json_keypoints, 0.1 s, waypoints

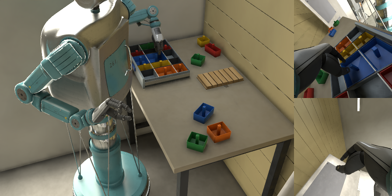R 307 -268 291, 99 1 -11, 11 0 99, 11, tips 15 28 125, 15 65 126, 6 43 74. L 119 500 87, 3 0 -100, -70 71 -2, 11, tips 15 -29 124, 16 -66 126, 6 -44 71. Base. Camera 756 -1087 1107, -32 71 -62, 92 39 -3
{"right": {"points": [187.3, -269.0, 304.2, 304.9, -268.1, 275.8, 308.3, -268.2, 306.7], "thumb": [15.4, 28.1, 124.7], "index": [15.3, 65.2, 125.5], "middle": [6.4, 43.1, 74.2]}, "left": {"points": [115.6, 499.3, 207.0, 107.8, 510.7, 86.8, 129.6, 488.5, 87.3], "thumb": [15.4, -28.6, 124.1], "index": [15.6, -65.6, 125.7], "middle": [6.5, -43.8, 71.4]}, "base": [0.0, 0.0, 0.000]}

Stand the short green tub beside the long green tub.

{"right": {"points": [188.5, -268.8, 305.2, 305.7, -267.7, 275.1, 309.5, -267.7, 306.3], "thumb": [15.5, 27.9, 124.7], "index": [15.2, 65.9, 125.5], "middle": [6.4, 43.4, 73.5]}, "left": {"points": [242.3, 549.1, 229.8, 228.8, 556.1, 109.7, 257.8, 543.4, 109.9], "thumb": [15.4, -27.9, 124.1], "index": [15.4, -65.2, 125.6], "middle": [6.5, -43.7, 74.1]}}
